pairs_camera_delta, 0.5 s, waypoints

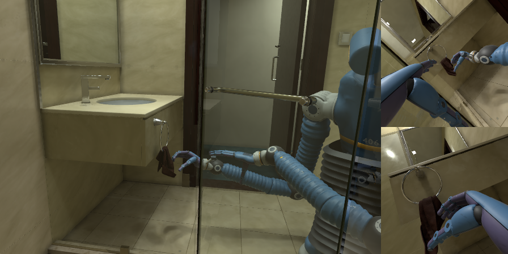R -75 187 1418, -82 17 -55, -51 -64 57, 55, tips 7 -9 143, 23 61 142, 6 61 142, -10 71 137. L 187 218 1250, -51 75 41, 74 63 -24, 116, tips 15 27 139, 27 -161 111, 4 -173 117, -18 -163 112. Camera 976, 2 -98 -21

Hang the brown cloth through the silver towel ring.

R: position x=+18 y=+0 z=+1 rotation rx=+0.9 ry=-0.1 rz=+0.6 grip=+1 thumb thumb_x=+0 thumb_y=+0 thumb_z=+0 index index_x=+0 index_y=+1 index_z=+0 middle middle_x=+0 middle_y=+0 middle_z=+0 ring ring_x=+0 ring_y=+0 ring_z=+0 | L: position x=+0 y=+0 z=+0 thumb thumb_x=+0 thumb_y=+0 thumb_z=+0 index index_x=+0 index_y=+0 index_z=+1 middle middle_x=+0 middle_y=+0 middle_z=+0 ring ring_x=+0 ring_y=+0 ring_z=+0
